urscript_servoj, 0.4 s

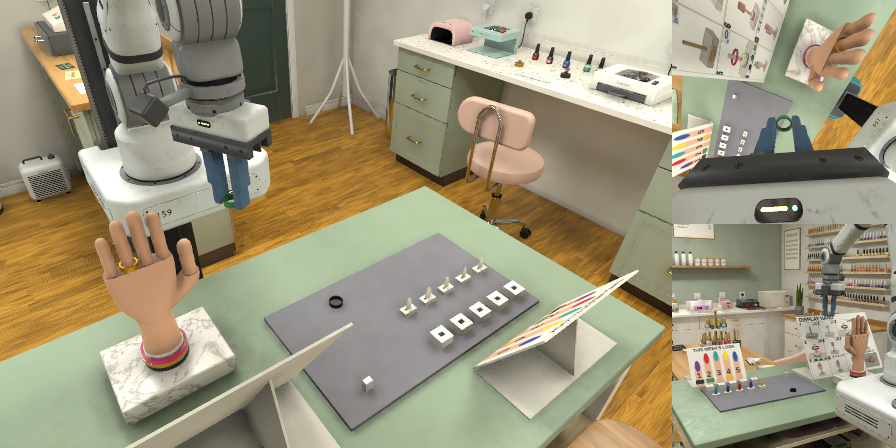R joints 4 10 113 1 57 59, 495 -27 1167, 1 1 -100, -90 -44 -1, 22. Torso joints 601. Base. Camera 975 -214 1478, -66 48 -58, 59 81 0
servoj([0.0674, 0.1667, 1.9778, 0.0141, 0.9921, 1.0354])
rq_move(204)
set_torso([0.601])
set_base([0.000, 0.000, 0.0000])

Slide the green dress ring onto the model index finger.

servoj([0.2209, 0.1028, 2.0359, 0.0110, 0.9974, 1.1961])
rq_move(254)
set_base([0.000, 0.000, 0.0002])
